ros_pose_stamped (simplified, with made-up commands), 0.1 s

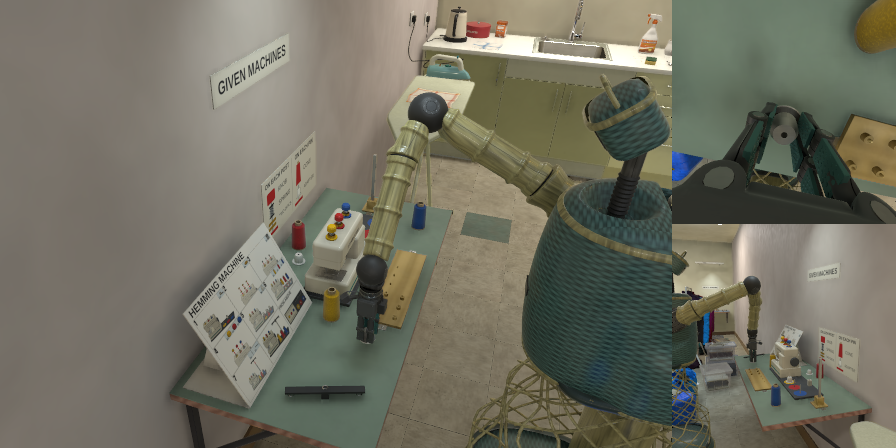R 612 43 798, 1 0 -100, -8 -100 0, 30. Base. Camera 384 1220 1933, 23 -81 -54, -96 -28 2
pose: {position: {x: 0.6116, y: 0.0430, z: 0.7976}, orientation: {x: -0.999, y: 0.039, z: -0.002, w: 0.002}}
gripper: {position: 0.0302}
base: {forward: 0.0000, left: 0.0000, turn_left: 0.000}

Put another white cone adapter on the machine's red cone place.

pose: {position: {x: 0.6196, y: -0.0107, z: 0.8064}, orientation: {x: -0.999, y: 0.039, z: -0.002, w: -0.001}}
gripper: {position: 0.0002}
